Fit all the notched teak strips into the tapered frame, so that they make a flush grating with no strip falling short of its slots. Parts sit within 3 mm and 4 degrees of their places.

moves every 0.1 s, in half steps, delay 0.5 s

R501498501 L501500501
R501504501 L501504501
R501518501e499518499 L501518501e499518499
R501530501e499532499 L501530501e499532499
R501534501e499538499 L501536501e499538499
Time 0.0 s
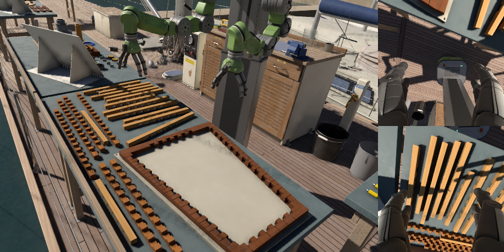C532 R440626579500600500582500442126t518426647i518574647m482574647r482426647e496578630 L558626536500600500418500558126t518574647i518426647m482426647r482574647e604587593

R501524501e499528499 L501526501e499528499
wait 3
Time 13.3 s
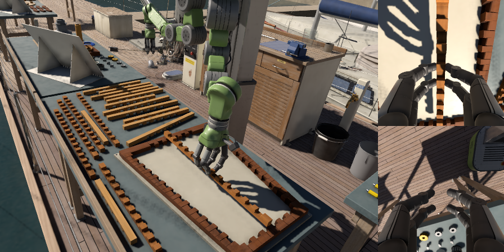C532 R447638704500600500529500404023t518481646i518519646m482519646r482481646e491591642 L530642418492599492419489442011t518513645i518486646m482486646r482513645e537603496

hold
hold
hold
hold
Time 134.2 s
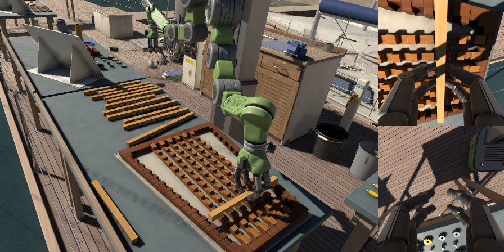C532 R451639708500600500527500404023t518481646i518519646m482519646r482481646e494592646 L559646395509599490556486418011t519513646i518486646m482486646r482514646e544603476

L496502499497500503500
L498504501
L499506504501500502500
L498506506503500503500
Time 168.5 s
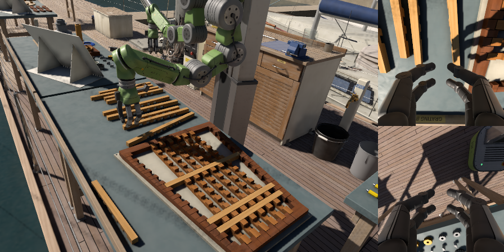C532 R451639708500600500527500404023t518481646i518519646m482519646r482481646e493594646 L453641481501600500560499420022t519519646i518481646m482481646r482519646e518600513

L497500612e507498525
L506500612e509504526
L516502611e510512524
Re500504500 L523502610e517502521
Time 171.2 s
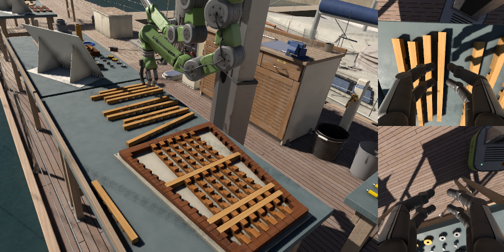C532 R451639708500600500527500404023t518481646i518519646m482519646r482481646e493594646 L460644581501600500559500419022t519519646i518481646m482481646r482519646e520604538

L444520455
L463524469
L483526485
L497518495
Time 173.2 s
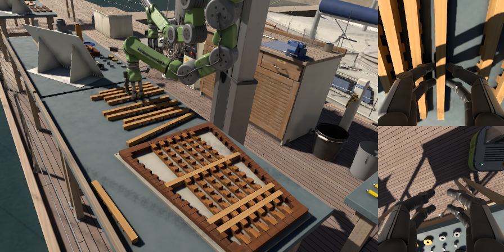C532 R451639709500600500527500404023t518481646i518519646m482519646r482481646e493594646 L443655565500600500559500419019t519517646i518482646m482483646r482518646e513608535

L502474499t500475486i500538477m500537478r500463477
L502464499i500537478m500536478
L502458499
L502460499
L502470499r500464478
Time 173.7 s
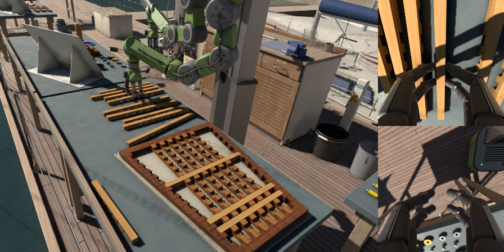C532 R451639708500600500527500404023t518481646i518519646m482519646r482481646e493594646 L443655565500600500559500419013t519514646i518485646m482485646r482515646e513608535

L502482499
hold
hold
hold
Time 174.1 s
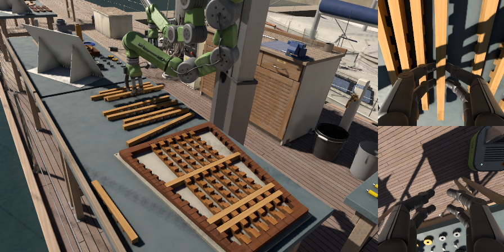C532 R451639708500600500527500404023t518481646i518519646m482519646r482481646e493594646 L443648565500600500559500419011t519513646i518486645m482486645r482514646e512605535

L501496475
L499494446
L499492416498500499500
L500492398
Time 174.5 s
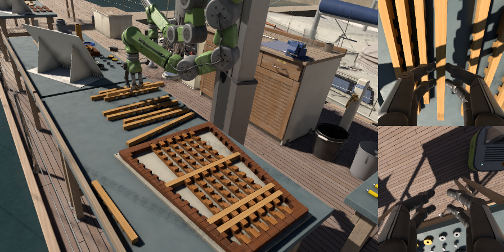C532 R451639708500600500527500404023t518481646i518519646m482519646r482481646e493594646 L443644565500600500559500419011t519513646i518486645m482486645r482514646e512603536

L500492390499500498500
L501492388497500497500
L501492388
L504494389496500499500
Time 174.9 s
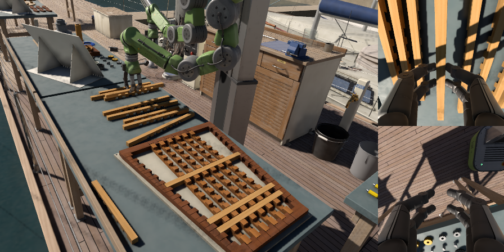C532 R451639709500600500527500404023t518481646i518519646m482519646r482481646e493594646 L443644558500600500558500419011t519513646i518486645m482486645r482514646e512603534

L507494388496500499500
L509496388496500499500
L513498389496500499500
L519498389496500499500
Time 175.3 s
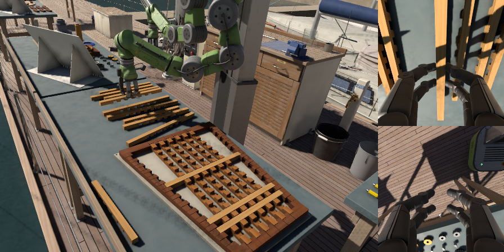C532 R451639708500600500527500404023t518481646i518519646m482519646r482481646e493594646 L442642535501600499558498419011t519513646i518486645m482486645r482514646e515601528

L527498391496500499500
L532498393496500499500
L540498395496500499500
L546498397
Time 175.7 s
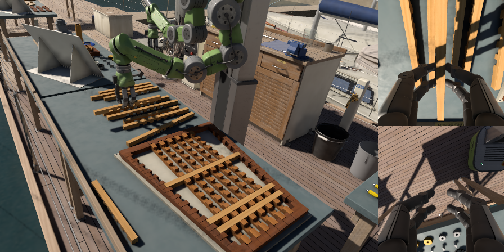C532 R451639708500600500527500404023t518481646i518519646m482519646r482481646e493594646 L443641512502600498558497419011t519513646i518486645m482486645r482514646e516600522

L551500400497500497500
L556500404
L562500407496500499500
L569500411496500499500
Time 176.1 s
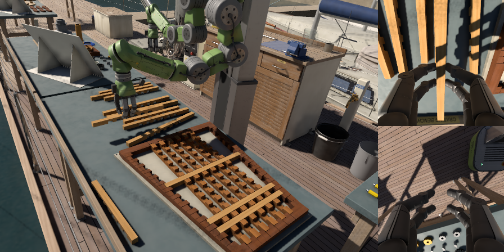C532 R451639708500600500527500404023t518481646i518519646m482519646r482481646e493594646 L448641492503600496558495419011t519513646i518486645m482486645r482514646e517599517

L574500415
L579502420497500497500
L581502425
L587502429497502497500
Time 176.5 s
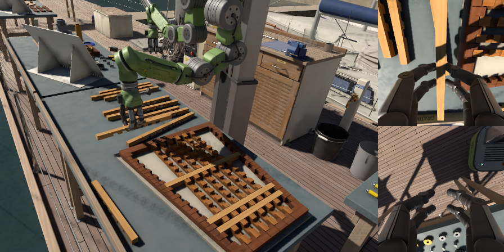C532 R451639708500600500527500404023t518481646i518519646m482519646r482481646e493594646 L460641469504600495558494419011t519513646i518486645m482486645r482514646e520598513

L591504434496502499500
L594504439496500499500
L595504442497500497500
L597506444497500497500
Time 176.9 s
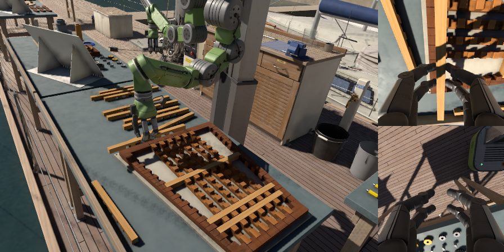C532 R451639708500600500527500404023t518481646i518519646m482519646r482481646e493594646 L473642453504600494558492419011t519513646i518486645m482486645r482514646e524598509

L597508444497500497500
L598508447497500497500
L598508449
L595508450496500499500
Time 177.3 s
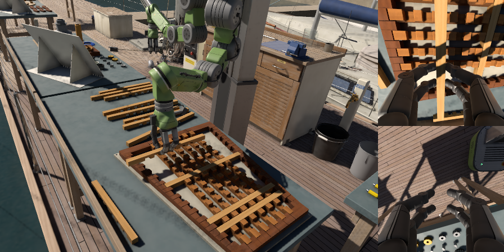C532 R451639708500600500527500404023t518481646i518519646m482519646r482481646e493594646 L494642438505600492557490419011t519513646i518486645m482486645r482514646e528598508

L578508460
L558504471497500497500
L532502484
hold
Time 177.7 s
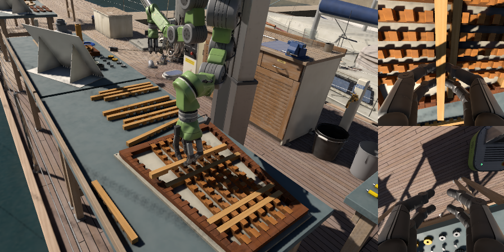C532 R451639708500600500527500404023t518481646i518519646m482519646r482481646e493594646 L514644426506599490557488419011t519513646i518486645m482486645r482514646e532599505

hold
hold
hold
hold
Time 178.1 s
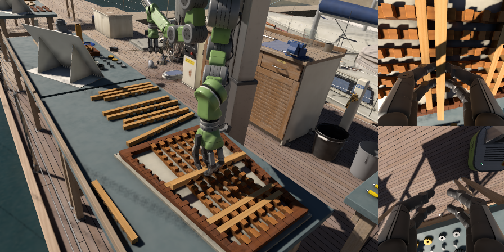C532 R452639708500600500527500404023t518481646i518519646m482519646r482481646e493594646 L529646419507599489557487419011t519513646i518486645m482486645r482514646e535599500

L500500500
hold
hold
hold
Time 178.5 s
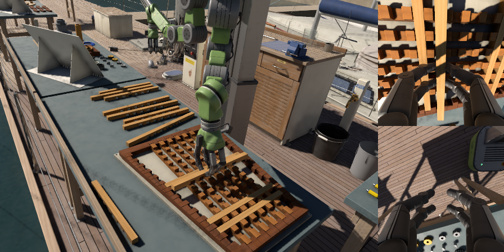C532 R451639708500600500527500404023t518481646i518519646m482519646r482481646e493594646 L529646418508599488557486419011t519513646i518486645m482486645r482514646e535599500

L502502501
L502506501
L502510501
L502512501
L502512501
L506506502
L507502504
L507504506502500499500
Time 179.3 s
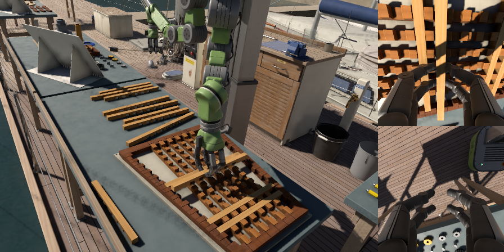C532 R451639708500600500527500404023t518481646i518519646m482519646r482481646e493594646 L529647418508599488557486419011t519513646i518486645m482486645r482514646e535599500

L503506503503500497500
L499506502502500499500
L499506504503500503500
L500508500509500507500
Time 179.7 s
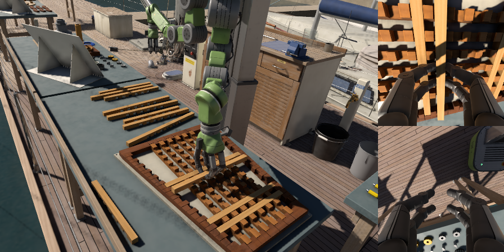C532 R451639708500600500527500404023t518481646i518519646m482519646r482481646e493594646 L530649418508599488557486419011t519513646i518486645m482486645r482514646e535600501

L502508499514500510500
L503510497514500510500
L503510497512500510500
L502506499507500506500
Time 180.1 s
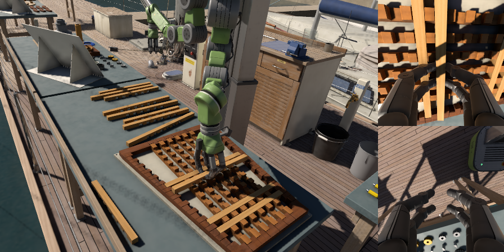C532 R451639708500600500527500404023t518481646i518519646m482519646r482481646e493594646 L530650419509599490557487419011t519513646i518486645m482486645r482514646e535600501

hold
L502500501
hold
Lt500478489i500531483m500531483r500468483
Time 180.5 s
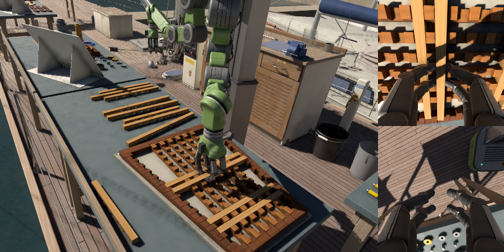C532 R451639708500600500527500404023t518481646i518519646m482519646r482481646e493594646 L530651419503600497557496418011t519513646i518486645m482486645r482514646e536599496

Lt500491496i500514495m500514495r500486495
L502502501t500501500i500500501m500500501r500500501
L502500499t500501500i500499500m500499500r500501500
Lt500501499i500499499m500498499r500501499
L502498499t500502500i500498499m500498499r500501499
L502494499
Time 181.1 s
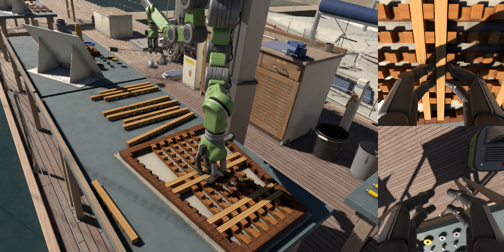C532 R451639708500600500527500404023t518481646i518519646m482519646r482481646e493594646 L530652419500600500557500418012t519513646i518485646m482486645r482514646e536599495

L498476501t500501500r500501500
L488458507
L456460523t500501500r500501500
L425474539502500501500t500502501i500499501m500499501r500502501
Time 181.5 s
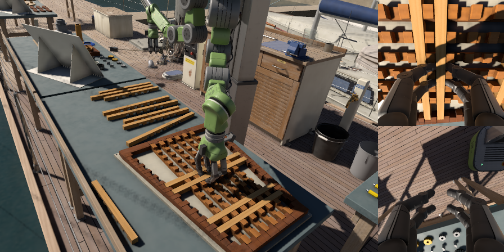C532 R451639708500600500527500404023t518481646i518519646m482519646r482481646e493594646 L530652419500600500557500418016t519515646i518483646m482484646r482516646e536599494

L405486548m500498501
L400490551
L402492553t500501500r500501500
L401492555
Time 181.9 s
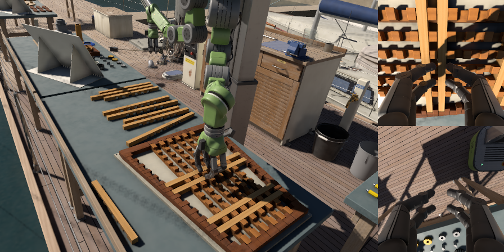C532 R451639708500600500527500404023t518481646i518519646m482519646r482481646e493594646 L528647419501600500557500418019t519517646i518482646m482483646r482517646e536597495

L405492558
L406494559
L410494562
L409496566
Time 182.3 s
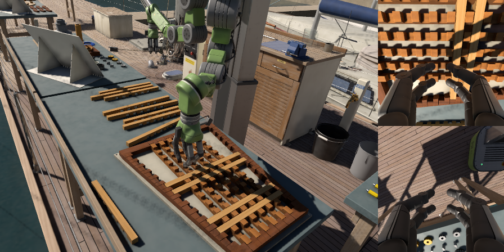C532 R451639708500600500527500404023t518481646i518519646m482519646r482481646e493594646 L511644428501600500557500418022t519519647i518481647m482481646r482519647e532597500

L414496569
L419498575
L423496580499498502500e484502520
L428496584e484500520
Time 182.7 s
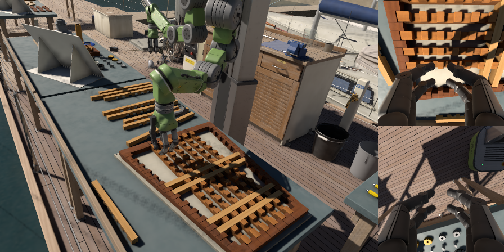C532 R451639708500600500527500404023t518481646i518519646m482519646r482481646e493594646 L490642440501600500557500418022t519519646i518481647m482481646r482519647e527598504

L433498589e486502521
L438498593
L446498597
L451498598
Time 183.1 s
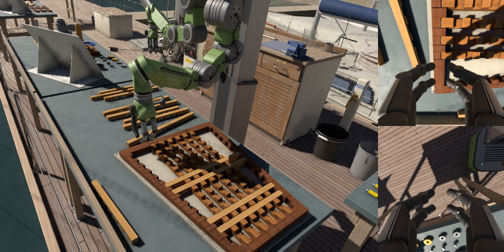C532 R451639708500600500527500404023t518481646i518519646m482519646r482481646e493594646 L470642457501600500557500418022t519519646i518481647m482481646r482519647e523599508

L459500601
L462498604
L470498606e493500523
L477498610e495498524
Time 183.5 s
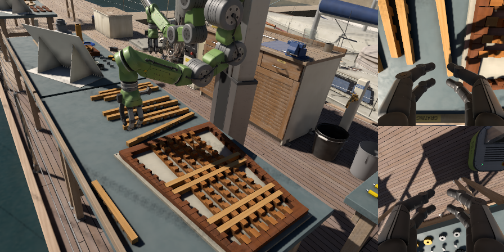C532 R451639708500600500527500404023t518481646i518519646m482519646r482481646e493594646 L455641476501600499558499419022t519519646i518481647m482481646r482519647e520599512

L485500610e499502525
L494502610e499506525
L502500611e504504524
L508500610e506500523
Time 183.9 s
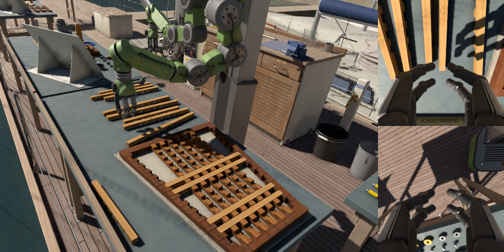C532 R451639708500600500527500404023t518481646i518519646m482519646r482481646e493594646 L446641498501600499558499418022t519519646i518481647m482481646r482519647e517601517

L515500610e506500523
L519502609e506504523
L521504608e504506524
L521504610502498501500
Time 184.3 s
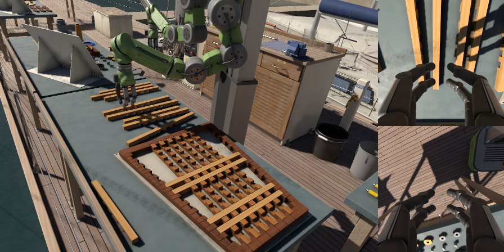C532 R451639709500600500527500404023t518481646i518519646m482519646r482481646e493594646 L443641518501600499558499418022t519519646i518481647m482481646r482519647e517601523

L521506610
L519506609
L519506607
L520506605
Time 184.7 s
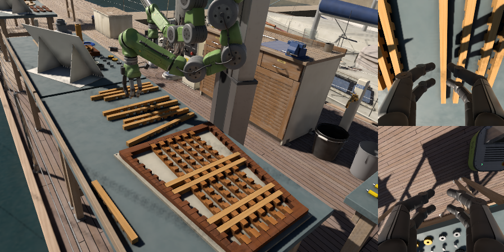C532 R451639708500600500527500404023t518481646i518519646m482519646r482481646e493594646 L446642542500600499558499418022t519519646i518481647m482481646r482519647e518601528

L518506590
L515504571
L510500538
L504498514
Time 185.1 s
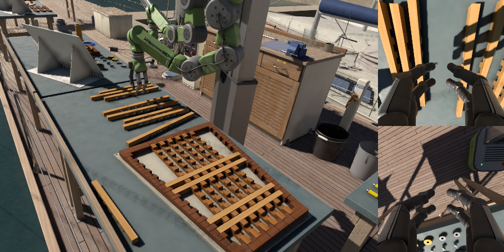C532 R451639708500600500527500404023t518481646i518519646m482519646r482481646e493594646 L450643568500600499559499419022t519519646i518481647m482481646r482519647e516603535

hold
hold
hold
hold
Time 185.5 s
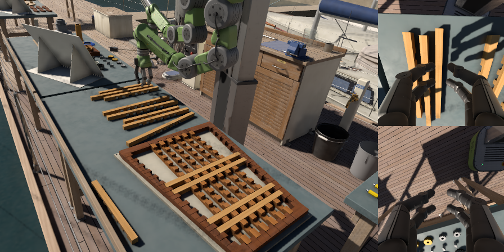C532 R451639709500600500527500404023t518481646i518519646m482519646r482481646e493594646 L453644586500600499559499419022t519519646i518481647m482481646r482519647e513604542

L485504485
L468510474
L453516462
L446520458
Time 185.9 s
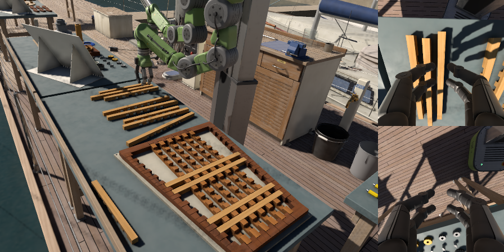C532 R451639708500600500527500404023t518481646i518519646m482519646r482481646e493594646 L453644587500600500559500419022t519519646i518481647m482481646r482519647e513604543

L442522455
L446522458
L464522473501500502500
L485524487
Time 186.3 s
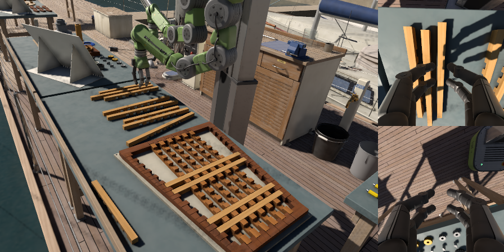C532 R451639709500600500527500404023t518481646i518519646m482519646r482481646e493594646 L450645584500600500559500419022t519519646i518481647m482481646r482519647e511604543

L499516496
L503506497
L506502493i500499500
L508502492
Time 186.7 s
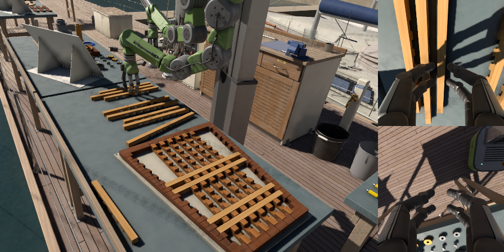C532 R451639708500600500527500404023t518481646i518519646m482519646r482481646e493594646 L437651575501600500559500419022t519519646i518481647m482481646r482519647e505605541

L509502490
L509500490
L506500493
L505502497
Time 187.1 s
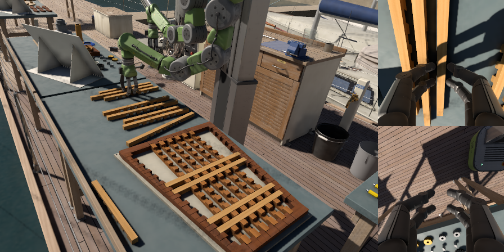C532 R451639709500600500527500404023t518481646i518519646m482519646r482481646e494594646 L436654574500600501559501419022t519519646i518481647m482481646r482519647e504606541

L502504501e499494502
Lt500498500i500503500m500502500r500497500
L500502500t500495500i500505500m500505500r500495500
Li500505500r500495500
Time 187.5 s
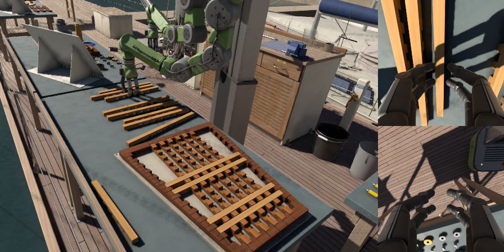C532 R451639708500600500527500404023t518481646i518519646m482519646r482481646e493594646 L437654572500600501559501419023t519519646i518480647m482481646r482519647e506607540

L502500499t500495500i500505500m500505500r500495500
Lt499500500i500502500m500501500r500498500
Lt500490496i500516493m500516493r500484493
L502498499t500480490i500530484m500530484r500470484
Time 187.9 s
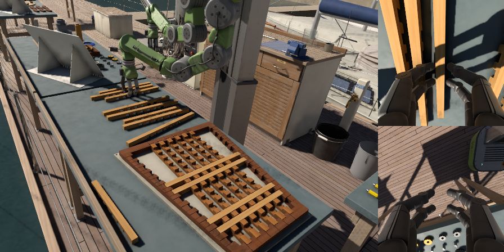C532 R451639709500600500527500404023t518481646i518519646m482519646r482481646e494593646 L437655572500600501559501419021t519518646i518481647m482482646r482518647e506606540

L502486499t500473485i500538476m500538476r500461475
L502474499i500536477m500537477r500462476
L502462499i500536478m500536478r500463477
L502456499
L502458501
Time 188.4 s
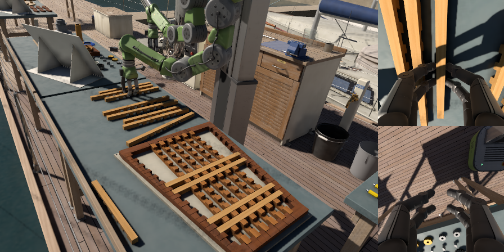C532 R451639708500600500527500404023t518481646i518519646m482519646r482481646e494594646 L437655572500600501559501419016t518515647i518484647m482484647r482516647e506607540

L502470501
L502484499
hold
hold
